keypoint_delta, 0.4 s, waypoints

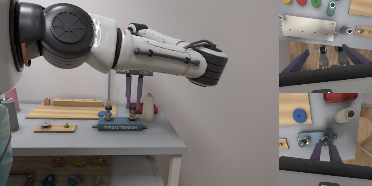R -9 229 730, 0 100 0, 100 0 -9, 25. L -520 109 556, 0 100 0, 93 0 38, 128. Base. Camera 316, 2 24 97, 100 -6 0

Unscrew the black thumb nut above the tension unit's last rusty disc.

R500500500485500496515500504 L500500500
